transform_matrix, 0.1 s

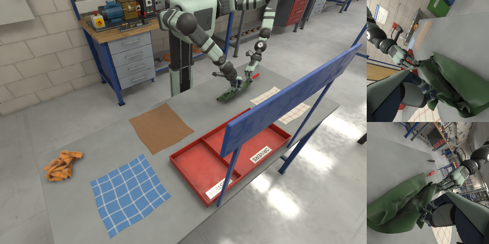R 481 -16 93, 20 2 -98, -16 99 -1, 0, tips 11 35 105, 19 45 106, 2 45 106, -11 38 102. L 455 137 96, 20 4 -98, -17 99 0, 0, tips 11 -34 104, 18 -40 105, 5 -42 106, -11 -38 102. Base. Camera 1059 -794 770, -57 39 -72, 58 82 -1
right matrix: -0.967 -0.158 0.198 0.481 -0.156 0.987 0.025 -0.016 -0.199 -0.007 -0.980 0.093; gripper: 0.000; thumb: 0.011 0.035 0.105; index: 0.019 0.045 0.106; middle: 0.002 0.045 0.106; ring: -0.011 0.038 0.102
left matrix: -0.964 -0.172 0.201 0.455 -0.168 0.985 0.035 0.137 -0.204 0.000 -0.979 0.096; gripper: 0.000; thumb: 0.011 -0.034 0.104; index: 0.018 -0.040 0.105; middle: 0.005 -0.042 0.106; ring: -0.011 -0.038 0.102
base: 0.000 0.000 0.000

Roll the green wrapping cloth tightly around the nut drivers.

right matrix: -0.962 -0.158 0.223 0.469 -0.154 0.987 0.032 -0.016 -0.225 -0.003 -0.974 0.096; thumb: 0.017 0.065 0.089; index: 0.016 0.026 0.097; middle: 0.004 0.035 0.101; ring: -0.011 0.039 0.102
left matrix: -0.959 -0.172 0.225 0.444 -0.166 0.985 0.043 0.137 -0.230 0.004 -0.973 0.097; thumb: 0.016 -0.060 0.090; index: 0.015 -0.022 0.096; middle: 0.004 -0.032 0.100; ring: -0.011 -0.039 0.102
